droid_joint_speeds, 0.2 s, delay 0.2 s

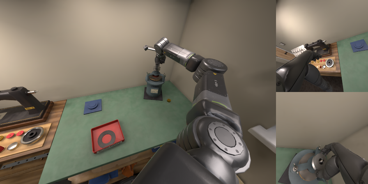R joints 99 76 -91 68 -120 75 -126, 472 -681 288, 0 0 -100, 51 -86 0, 51, tips 15 10 124, 24 76 126, 6 76 125, -10 43 56, -22 42 50. L joints 111 38 -85 95 -103 86 -123, 531 146 418, 0 0 -100, -100 0 0, 96, tips 15 12 123, 21 -106 124, 4 -106 125, -13 -107 122, -28 -104 102. Torso joints 348. Base. Head -44 40. Camera 58 -61 649, 54 -53 -65, -69 -72 1

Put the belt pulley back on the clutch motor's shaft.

[-0.01, 0.00, 0.00, 0.00, 0.00, -0.01, 0.01, 0.63, 0.000, 0.000, 0.000, 0.000, 0.000, 0.000, 0.000, 0.000, 0.000, 0.000, 0.000, 0.000, 0.000, 0.000, 0.000, 0.00, -0.01, 0.00, -0.01, 0.00, 0.00, 0.00, 0.00, 0.000, 0.000, 0.000, 0.000, 0.000, 0.000, 0.000, 0.000, 0.000, 0.000, 0.000, 0.000, 0.000, 0.000, 0.000, 0.000, 0.000, 0.000, 0.00, 0.00, 0.00]
